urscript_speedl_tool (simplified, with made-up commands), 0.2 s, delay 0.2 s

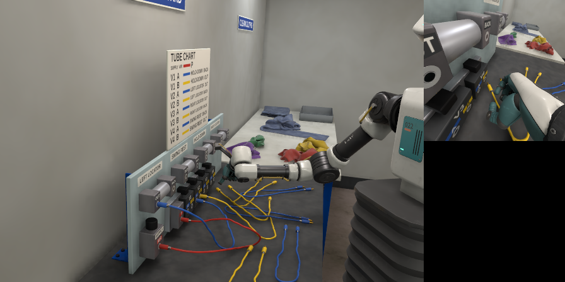R 60 591 1497, -44 88 17, 28 -4 96, 9, tips 18 30 106, 17 65 108, 7 43 74, -10 40 66, -22 39 59. Base. Camera 1510, 1 26 96, 100 -3 0

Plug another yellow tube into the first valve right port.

speedl(in_tool([-0.026, 0.152, 0.053, -0.03, -0.10, 0.25]), a=5)
rq_move(230)
set_thumb([0.000, 0.000, 0.000])
set_index([0.000, 0.000, 0.000])
set_middle([0.000, 0.000, 0.000])
set_ring([0.000, 0.000, 0.000])
set_little([0.000, 0.000, 0.000])
set_base([0.000, 0.000, 0.00])
